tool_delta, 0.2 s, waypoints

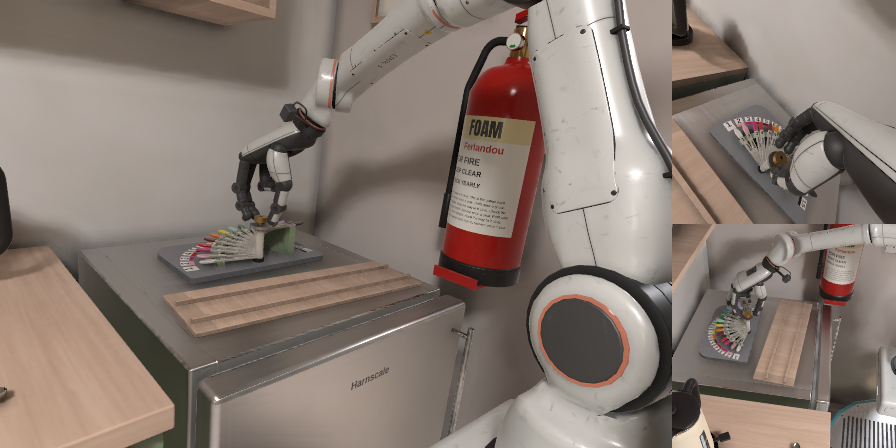R -128 205 867, 0 100 0, -85 0 53, 36, tips 21 38 176, 34 95 178, 9 95 178, -14 57 94, -30 55 84. Base. Camera 321, 3 24 97, 99 -11 0

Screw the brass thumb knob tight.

R500500500500500500490t500505500i500494500m500494500r499501499l501500500 B500500500
